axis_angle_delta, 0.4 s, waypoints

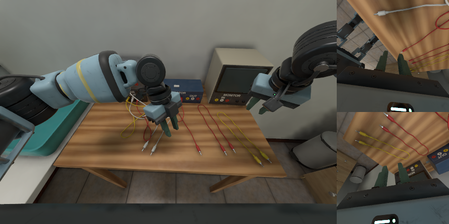R 464 -300 201, 23 -13 -96, 50 86 0, 29. L 414 -12 145, -26 -26 -93, 72 -69 0, 28. Base. Head 0 49. Camera 202 0 481, 66 0 -75, 0 -100 0

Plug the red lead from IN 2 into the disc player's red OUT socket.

right position: -3.5 -4.1 0.4; rotation: 0.10 0.29 -0.95 5.8
left position: -0.6 -10.1 -5.1; rotation: -0.04 0.04 -1.00 29.4
base: 0.0 0.0 0.0
